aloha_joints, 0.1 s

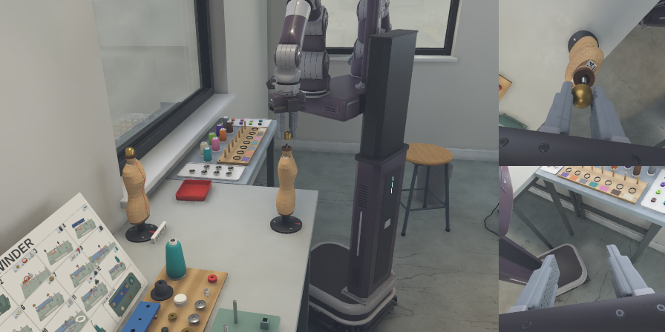R joints 70 -5 70 66 -154 -92 -153, 232 -374 343, 21 73 -65, 96 -28 -2, 60. L joints 117 14 30 86 0 49 35, -122 549 318, 0 1 -100, -47 -88 -1, 25. Torso joints 823. Base. Camera -901 1478 756, 65 -64 -41, -71 -70 -3
[2.038, 0.238, 0.530, 1.509, 0.002, 0.856, 0.614, 0.27, 1.221, -0.090, 1.225, 1.153, -2.682, -1.609, -2.665, 0.64, 0.823, 0.000, 0.000, 0.000]

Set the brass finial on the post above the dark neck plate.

[2.037, 0.238, 0.550, 1.527, 0.002, 0.819, 0.615, 0.01, 1.221, -0.090, 1.225, 1.154, -2.682, -1.609, -2.665, 0.64, 0.823, 0.000, 0.000, 0.000]
